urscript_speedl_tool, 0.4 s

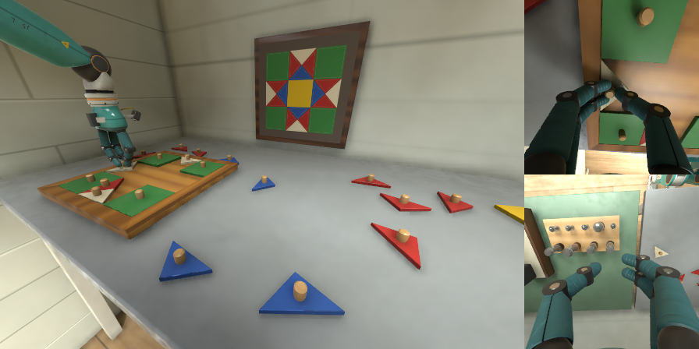R 606 -88 -86, 0 100 -1, -90 0 44, 28, tips 0 -23 145, 12 22 147, -12 22 147. L -394 169 471, 0 100 1, 92 0 -39, 4, tips 0 12 145, 12 -9 147, -12 -10 146. Base. Camera 209, 0 41 91, 100 0 0

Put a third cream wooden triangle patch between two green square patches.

speedl(in_tool([0.000, 0.000, 0.000, 0.00, 0.00, 0.00]), a=5) # right
rq_move(197) # right
set_thumb([0.000, 0.000, 0.000]) # right
set_index([0.000, 0.000, 0.000]) # right
set_middle([0.000, 0.000, 0.000]) # right
speedl(in_tool([0.000, 0.000, -0.002, 0.00, 0.00, 0.00]), a=5) # left
rq_move(244) # left
set_thumb([0.000, 0.010, 0.002]) # left
set_index([0.000, -0.005, 0.001]) # left
set_middle([0.000, -0.010, 0.005]) # left
set_base([0.000, 0.000, 0.000])
